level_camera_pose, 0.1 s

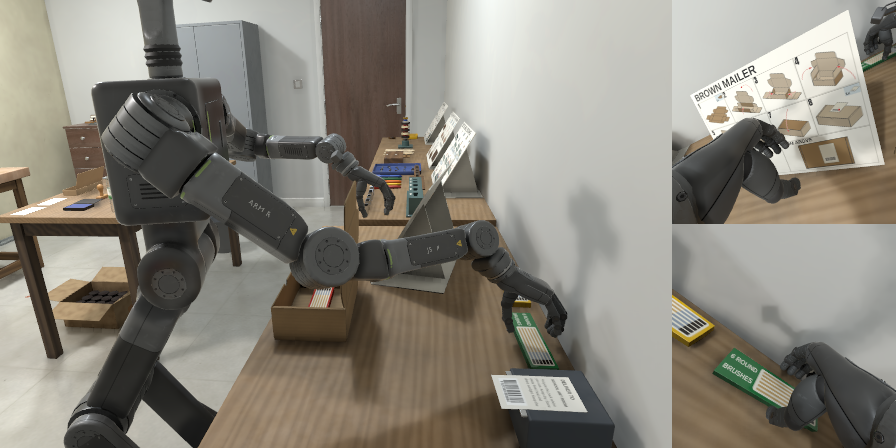R 366 497 808, 8 100 -2, 99 -8 -14, 58, tips 15 10 124, 21 83 125, 4 83 126, -13 84 122, -28 86 109. L 97 383 1261, 9 98 -18, -99 10 4, 46, tips 15 -16 125, 21 -77 126, 4 -77 125, -13 -78 122, -27 -80 109. Base. Camera 535, -1 31 95, 100 4 0
R592624452508600498599492486058t500500500i500500500m500500500r500500500l500500500 L524596565509598482401510504046t500500500i500500500m500500500r500500500l500500500 B500500500

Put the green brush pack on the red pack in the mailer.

R592629452508600498599491486058i500499500
